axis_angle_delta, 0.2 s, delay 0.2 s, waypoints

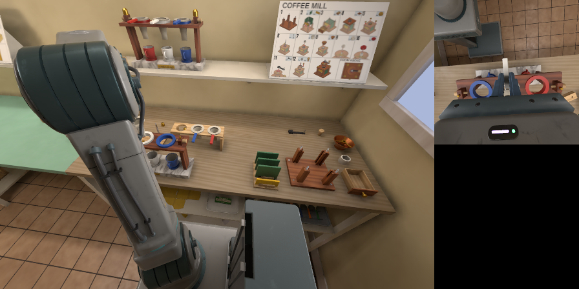R 305 -327 1151, 0 26 -97, 100 -1 0, 10. Base. Head -83 46. Camera -67 70 1533, 8 -69 -72, -99 -12 0

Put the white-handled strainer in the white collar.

position: 0.0 0.0 -5.0; rotation: 0.24 -0.34 -0.91 0.2; gripper: 1.0
base: 0.0 0.0 0.0
head: 0.7 -0.2
